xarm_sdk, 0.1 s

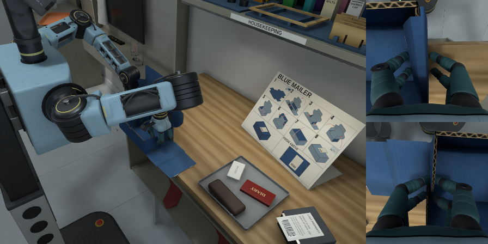R 410 -102 888, 1 -2 -100, -8 100 -2, 0, tips 18 2 127, 19 15 127, -19 7 125, -19 -7 124. L 408 124 875, 0 -2 -100, 3 100 -2, 38, tips 19 12 131, 19 -42 131, -19 -40 131, -19 16 131. Base. Camera -59 -806 1642, 51 61 -61, 79 -61 4
right.set_servo_cartesian([410.1, -101.7, 888.0, -178.9, 0.7, -175.6])
right.set_gripper_position(0)
right.move_thumb(18.2, 1.8, 126.6)
right.move_index(18.6, 14.9, 127.3)
right.move_middle(-18.6, 6.9, 124.8)
right.move_ring(-18.6, -6.7, 124.4)
left.set_servo_cartesian([407.6, 123.9, 874.6, -178.8, 0.0, 178.5])
left.set_gripper_position(287)
left.move_thumb(18.7, 12.1, 131.0)
left.move_index(18.6, -41.7, 131.0)
left.move_middle(-18.6, -40.3, 131.1)
left.move_ring(-18.6, 16.3, 131.0)
base.move(0.0, 0.0, 0.0)

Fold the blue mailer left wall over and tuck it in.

right.set_servo_cartesian([408.7, -102.6, 882.8, -178.7, 0.7, -175.5])
right.move_thumb(18.6, 14.5, 118.7)
right.move_index(18.6, -2.2, 119.4)
right.move_middle(-18.6, -6.0, 118.1)
right.move_ring(-18.6, 6.3, 117.3)
left.set_servo_cartesian([408.0, 123.9, 874.4, -178.9, 0.0, 178.5])
left.set_gripper_position(263)
left.move_thumb(18.7, 10.1, 131.0)
left.move_index(18.6, -40.6, 131.2)
left.move_middle(-18.6, -39.3, 131.1)
left.move_ring(-18.6, 11.3, 131.0)
base.move(0.2, 0.1, 0.0)
